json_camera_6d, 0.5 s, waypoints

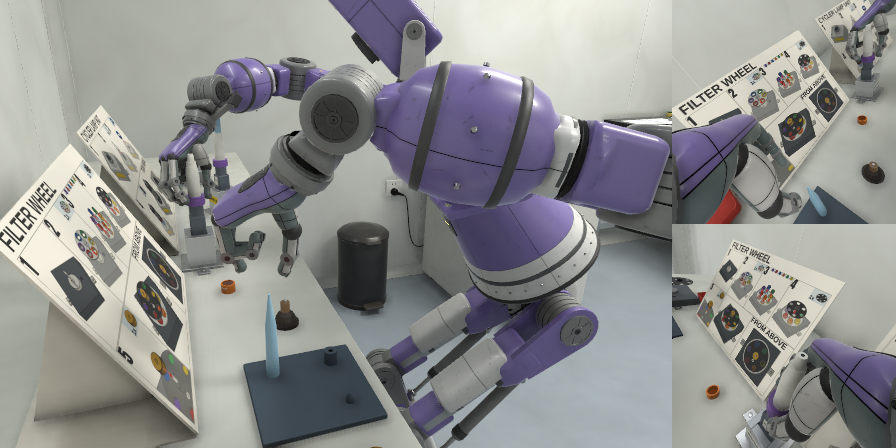R -273 -56 933, 23 96 13, -68 26 -69, 38, tips 15 20 125, 24 73 125, 6 73 125, -10 40 66. L -87 47 565, 3 85 53, 99 6 -16, 23, tips 15 -21 124, 15 -73 125, 6 -43 74, -10 -40 66. Base. Camera 423, 0 -93 -36
{"right": {"position": [-0.273, -0.056, 0.933], "rotation": [0.696, -0.073, -0.714, -0.679, 0.259, -0.687], "gripper": 0.038, "thumb": [0.015, 0.020, 0.125], "index": [0.024, 0.073, 0.125], "middle": [0.006, 0.073, 0.125], "ring": [-0.010, 0.040, 0.066]}, "left": {"position": [-0.087, 0.047, 0.565], "rotation": [0.169, -0.524, 0.835, 0.985, 0.065, -0.159], "gripper": 0.023, "thumb": [0.015, -0.021, 0.124], "index": [0.015, -0.073, 0.125], "middle": [0.006, -0.043, 0.074], "ring": [-0.010, -0.040, 0.066]}, "base": [0.000, 0.000, 0.000]}

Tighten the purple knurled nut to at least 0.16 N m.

{"right": {"position": [-0.273, -0.056, 0.932], "rotation": [0.694, -0.073, -0.716, -0.680, 0.259, -0.686], "gripper": 0.016, "thumb": [0.015, 0.027, 0.125], "index": [0.024, 0.068, 0.125], "middle": [0.006, 0.066, 0.125], "ring": [-0.010, 0.040, 0.066]}, "left": {"position": [-0.087, 0.047, 0.565], "rotation": [0.169, -0.524, 0.835, 0.985, 0.065, -0.159], "gripper": 0.023, "thumb": [0.015, -0.020, 0.124], "index": [0.015, -0.072, 0.125], "middle": [0.006, -0.044, 0.074], "ring": [-0.010, -0.040, 0.065]}, "base": [0.000, 0.000, 0.000]}
